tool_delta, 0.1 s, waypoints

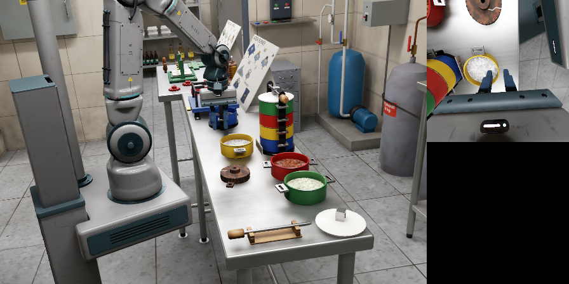R -10 456 1242, 0 100 0, -99 0 -10, 24. Base. Camera 568, -3 38 92, 100 7 0

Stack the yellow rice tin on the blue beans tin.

R481498538500499500500 B501500500
